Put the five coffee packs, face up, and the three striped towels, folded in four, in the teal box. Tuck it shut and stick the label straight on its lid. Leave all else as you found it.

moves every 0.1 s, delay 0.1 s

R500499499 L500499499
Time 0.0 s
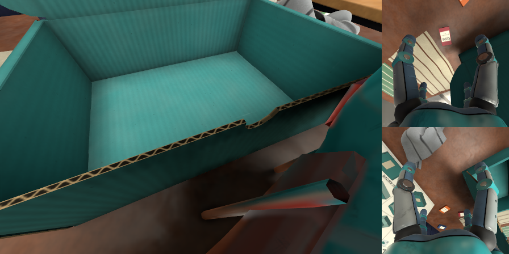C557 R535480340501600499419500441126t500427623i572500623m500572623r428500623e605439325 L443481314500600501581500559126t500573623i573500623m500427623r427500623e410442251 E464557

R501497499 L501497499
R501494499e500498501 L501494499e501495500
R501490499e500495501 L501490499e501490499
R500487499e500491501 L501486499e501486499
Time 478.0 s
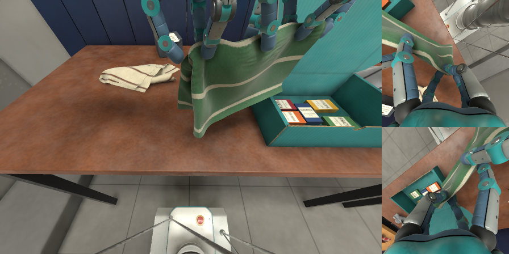C552 R541517301506599487477514596000t500499623i575500622m500512621r467500624e608468288 L509516287504599488523487404000t500502621i576500622m500488621r467500623e434468299 E500552

R529498501499494499500 L532499494499494499500
R528498500498494499500 L532499493499494499500
R527498500498494499500 L531498494499494499500
R523498500499495499500 L527498495499495499500
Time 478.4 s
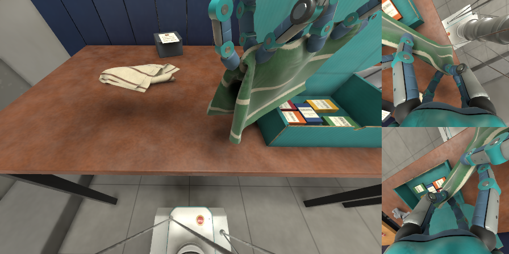C552 R554516301508599486468516594000t500499623i575500622m500512621r467500624e617466282 L523516284507599486532484406000t500502621i576500622m500488621r467500623e447468298 E500552

R519499500499496499500 L522499496499496499500
R514499500499497499500 L516499496500496499500
R510498500500498500500 L511499497500498499500
R505498499500499500500
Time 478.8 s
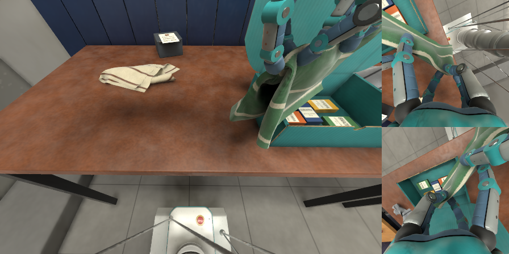C552 R561516302509598485464517592000t500499623i575500622m500512621r467500624e622466279 L531516283508599485536483408000t500502621i576500622m500488621r467500623e454468296 E500552

R501499499
L500498499
hold
hold
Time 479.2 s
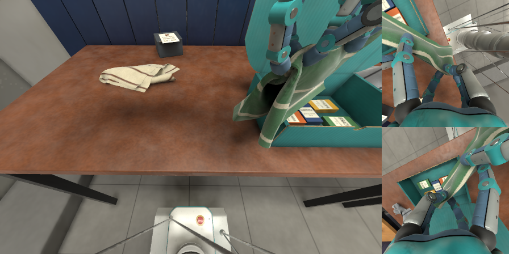C552 R561516302510598485464518592000t500499623i575500622m500512621r467500624e622466279 L531516283509599485536483408000t500502621i576500622m500488621r467500623e454468296 E500552

hold
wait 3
L500499499500499500500 B500500499
B502500493
B507500481
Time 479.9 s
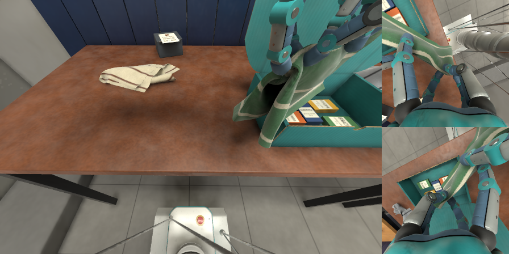C552 R561516302510598485464518592000t500499623i575500622m500512621r467500624e622466279 L531516283509599485537483409000t500502621i576500622m500488621r467500623e454468296 E500552

B511499466
B515498454
R501499499 L501499500500501500500 B518497446
R501499500 B521495442
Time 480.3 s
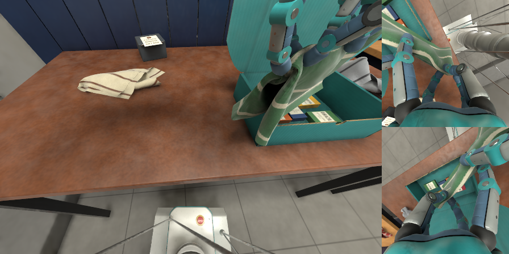C552 R561516301510598485464518592000t500499623i575500622m500512621r467500624e622466279 L531516283509599485536483408000t500502621i576500622m500488621r467500623e454468296 E500552

B524493440
B525490444
B525488448
L500499499 B525486452
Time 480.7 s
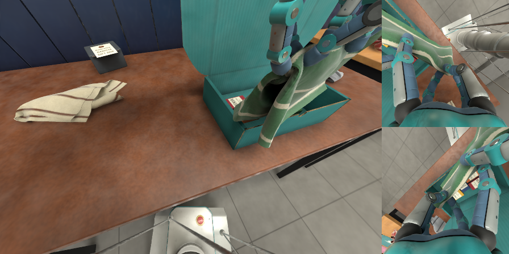C552 R561516302510598485464518592000t500499623i575500622m500512621r467500624e622466279 L531516283509598485536483408000t500502621i576500622m500488621r467500623e454468296 E500552

B523484458
B521482465
B519480475
B515478487
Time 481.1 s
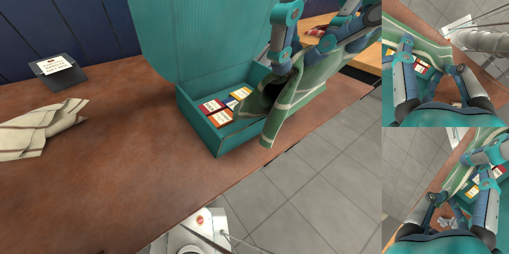C552 R561516302509598485464517592000t500499623i575500622m500512621r467500624e622466279 L531516283509599485536483408000t500502621i576500622m500488621r467500623e455468296 E500552

B511477499
B507476510
L499498498
R499498498
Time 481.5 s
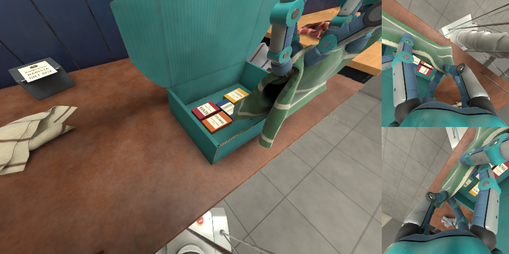C552 R561516301510598485464518592000t500499623i575500622m500512621r467500624e622466278 L531516283509598485536483408000t500502621i576500622m500488621r467500623e455468296 E500552

hold
hold
B500500500
hold
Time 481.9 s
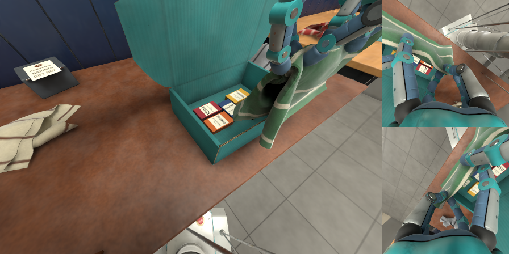C552 R561516302510598485464518592000t500499623i575500622m500512621r467500624e622466278 L531516283509598485536483408000t500502621i576500622m500488621r467500623e454468295 E500552

hold
hold
hold
hold
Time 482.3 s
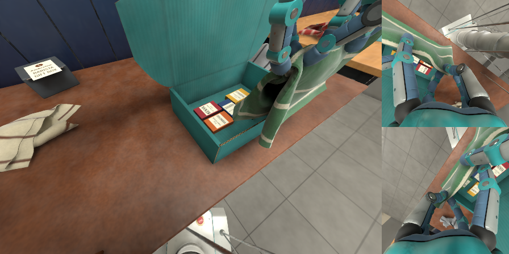C552 R561516302510598485464518592000t500499623i575500622m500512621r467500624e622466279 L531516283509598485536483408000t500502621i576500622m500488621r467500623e454468296 E500552

hold
hold
hold
hold
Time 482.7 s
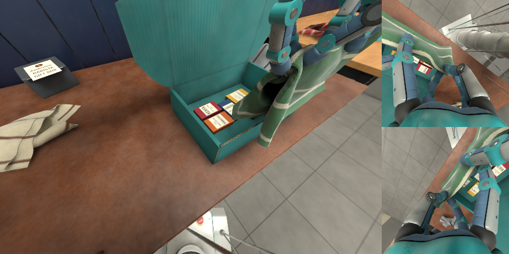C552 R561516302510598485464518592000t500499623i575500622m500512621r467500624e622466279 L531516283509598485536483408000t500502621i576500622m500488621r467500623e454468296 E500552

hold
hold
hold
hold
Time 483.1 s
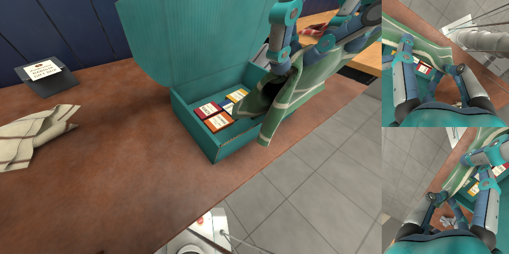C552 R561516302510598485464518592000t500499623i575500622m500512621r467500624e622466279 L531516283509598485536483408000t500502621i576500622m500488621r467500623e454468296 E500552

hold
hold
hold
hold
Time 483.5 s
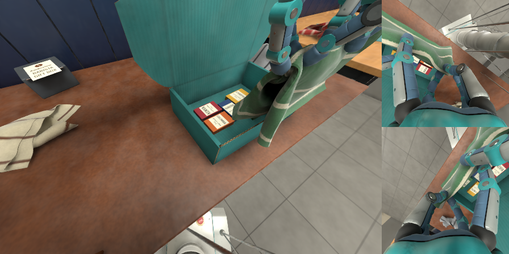C552 R561516302510598485464518592000t500499623i575500622m500512621r467500624e622466279 L531516283509598485536483408000t500502621i576500622m500488621r467500623e454468296 E500552

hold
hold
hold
R502499496499500499500 L502499496499500499500
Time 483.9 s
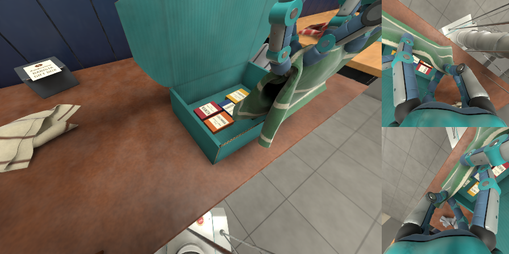C552 R561516302510598485464518592000t500499623i575500622m500512621r467500624e622466279 L531516283509598485536483408000t500502621i576500622m500488621r467500623e454468296 E500552

R503499493497500498500 L503499493497500498500
R505500490495501497500e500494500 L504500490495501496500
R506501488493501496500e499489501 L505501488494501495500
R506504486493501495500 L506502486493500495500
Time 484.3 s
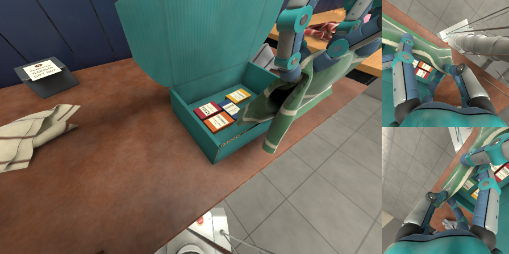C552 R563517298514596478465526590000t500499623i575500622m500512621r467500624e622463279 L533517279514597478534475409000t500502621i576500622m500488621r467500623e454471296 E500552

R507508485493501495500 L507505485492500495500
R505514489495500497500 L505513490
R503520495 L502520495
R501522498 L501522497
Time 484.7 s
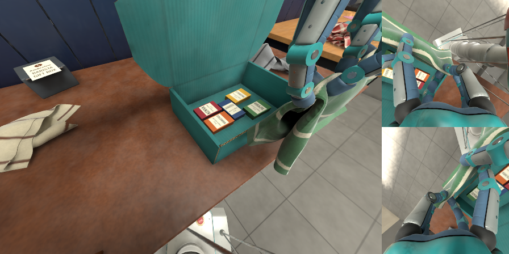C552 R565523293518594471467534588000t500499623i575500622m500512621r467500624e622466279 L535522275518594472533467411000t500502621i576500622m500488621r467500623e454477295 E500552

R500521500 L500522499
R497518504502500501500 L497518504501500500500
R493514510503500502500 L493514510502500501500
R490508515504500503500 L490509515504500502500
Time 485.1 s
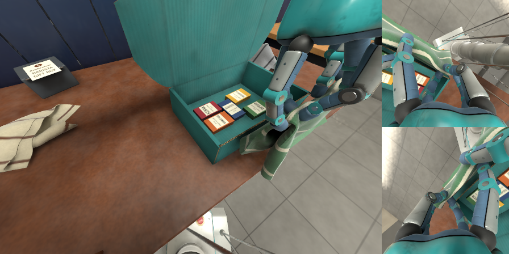C552 R564532295517595473467531589000t500499623i575500622m500512621r467500624e620471280 L534531277517595473533469411000t500502621i576500622m500488621r467500623e452481295 E500552

R488504518505500503500 L488505518505500503500
R487502519505500503500 L487502519505500504500
R488502519506500503500 L487502519505500504500
R488503519506500504500 L488503518506500504500
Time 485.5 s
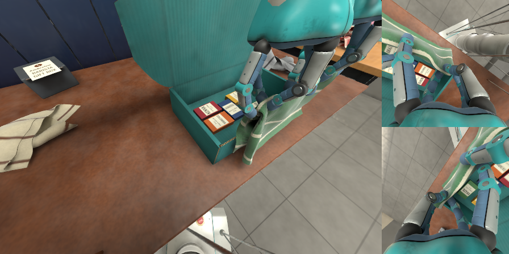C552 R559534304513597480466523591000t500499623i575500622m500512621r467500624e617473282 L529533285512597480534477409000t500502621i576500622m500488621r467500623e450479296 E500552

R488504518507500504500 L488504518507500504500
R488506517508500505500 L488507518507500504500
R489508517508500505500 L489509517508500505500
R490511516508500505500 L490510515509500505500
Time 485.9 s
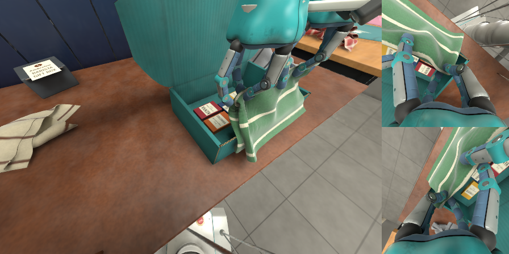C552 R553538313506599491465511593000t500499623i575500622m500512621r467500624e614476284 L523537294506599491536489407000t500502621i576500622m500488621r467500623e448477296 E500552

R490512515509500506500 L490512514509500506500
R491513513510500506500 L491513514509500506500
R492512512510500506500 L492513512509500506500
R493511510508500505500 L493512510508500505500
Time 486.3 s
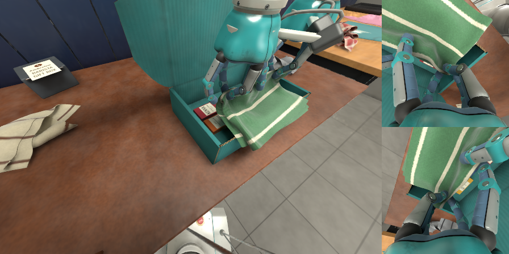C552 R549544319497600504464495593000t500499623i575500622m500512621r467500624e614480283 L519543301497600504536505407000t500502621i576500622m500488621r467500623e449476296 E500552

R494509508507500504500 L494510508507500504500
R496507505506500504500 L496507505506500503500
R498505503504500503500 L498504503504500502500
R499501501 L499501501502500501500
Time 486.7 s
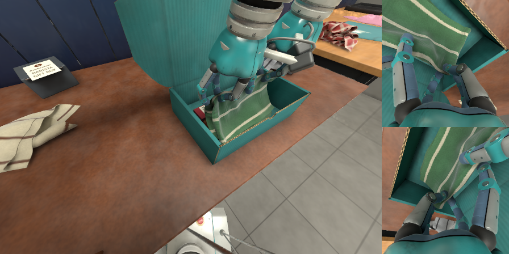C552 R547548323492599513465485593000t500499623i575500622m500512621r467500624e615483282 L517547304492599513535515408000t500502621i576500622m500488621r467500623e451476296 E500552

hold
hold
hold
hold
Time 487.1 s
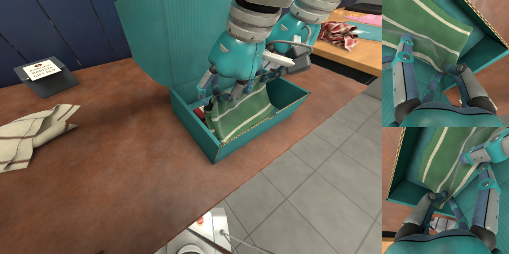C552 R547548323492599513465485592000t500499623i575500622m500512621r467500624e615483282 L517547304492599513535515408000t500502621i576500622m500488621r467500623e451476296 E500552

hold
hold
hold
hold
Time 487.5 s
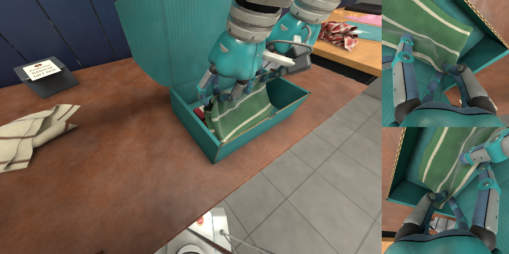C552 R547548323492599513465485592000t500499623i575500622m500512621r467500624e615483282 L517547304492599513535515408000t500502621i576500622m500488621r467500623e451476296 E500552

hold
hold
hold
hold
